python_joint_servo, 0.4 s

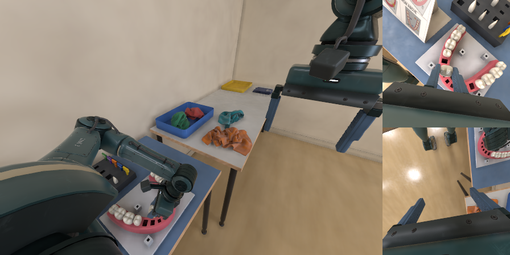R joints 125 11 -94 80 -56 98 -109, 417 6 493, 0 0 -100, 0 100 0, 110. L joints 74 60 -106 129 74 -105 17, 245 317 146, -30 47 -83, 84 54 0, 29. Torso joints 436. Base. Camera 103 52 647, 70 49 -52, 58 -82 0
right.servo_j([2.186, 0.188, -1.647, 1.400, -0.980, 1.712, -1.910])
right.gripper.move(0.110)
left.servo_j([1.292, 1.042, -1.858, 2.247, 1.284, -1.833, 0.289])
left.gripper.move(0.029)
torso.move(0.436)
base.move(0.000, 0.000, 0.000)

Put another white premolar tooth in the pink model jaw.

right.servo_j([2.187, 0.187, -1.647, 1.400, -0.980, 1.712, -1.909])
left.servo_j([1.286, 1.089, -1.869, 2.270, 1.255, -1.824, 0.268])
left.gripper.move(0.025)
